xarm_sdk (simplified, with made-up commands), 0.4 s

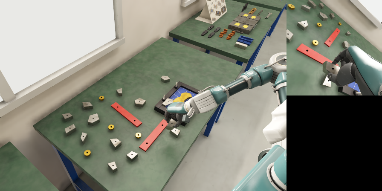R 471 -106 960, 0 4 -100, 97 24 1, 13, tips 15 28 124, 16 68 125, 7 45 63, -10 43 56, -22 42 51. Base. Camera 99 374 1696, 56 -45 -69, -61 -79 2
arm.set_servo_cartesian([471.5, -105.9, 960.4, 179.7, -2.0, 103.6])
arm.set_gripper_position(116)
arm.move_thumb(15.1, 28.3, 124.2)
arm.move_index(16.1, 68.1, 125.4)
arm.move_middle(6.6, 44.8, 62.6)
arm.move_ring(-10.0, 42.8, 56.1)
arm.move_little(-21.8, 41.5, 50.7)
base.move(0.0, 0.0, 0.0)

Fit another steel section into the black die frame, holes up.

arm.set_servo_cartesian([503.8, -186.5, 961.5, 179.6, -2.5, 73.6])
arm.set_gripper_position(0)
arm.move_thumb(17.1, 48.5, 117.8)
arm.move_index(18.5, 47.7, 118.9)
arm.move_middle(6.6, 44.5, 63.2)
arm.move_ring(-10.3, 42.3, 56.4)
arm.move_little(-21.4, 41.2, 50.9)
base.move(0.1, -0.2, 0.0)
